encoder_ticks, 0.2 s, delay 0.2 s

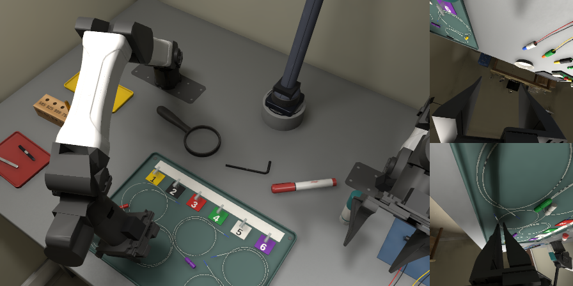R joints 25 46 65 63 58 -79, 469 -48 18, -14 52 -84, -96 -27 -1, 8. L joints -5 -60 150 32 85 7, 279 297 128, 85 -2 -53, -7 99 -15, 75. Camera 630 250 764, -49 -35 -80, -57 82 -1
2335,2566,2793,2760,2706,1150,8,1995,1365,3760,2412,3012,2127,75

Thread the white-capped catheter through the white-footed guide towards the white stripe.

2337,2577,2770,2780,2706,1154,8,1995,1365,3760,2412,3012,2127,75
